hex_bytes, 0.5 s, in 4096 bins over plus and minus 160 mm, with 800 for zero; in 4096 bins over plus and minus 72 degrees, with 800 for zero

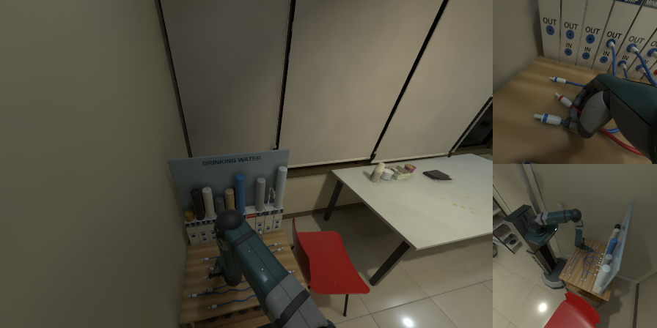R -174 978 444, -50 86 -5, -1 5 100, 1, tips 18 34 106, 19 56 108, 6 43 74. Camera 1775, 0 54 84, 100 0 0

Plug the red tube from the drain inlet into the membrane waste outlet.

8087FE800800800800FFF81C8E279B81C7887988097FB7C9
